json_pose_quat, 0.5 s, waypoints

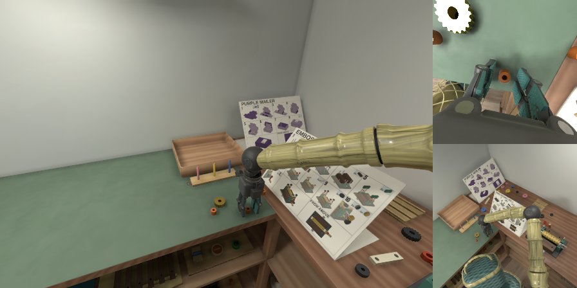R 644 235 24, 0 1 -100, 75 -66 -1, 45. Base. Camera 127 50 597, 74 48 -47, 55 -84 0
{"arm": {"position": [0.644, 0.235, 0.024], "rotation": [0.003, -0.910, -0.414, -0.001], "gripper": 0.045}, "base": [0.000, 0.000, 0.000]}

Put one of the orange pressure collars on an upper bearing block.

{"arm": {"position": [0.644, 0.235, 0.025], "gripper": 0.010}}
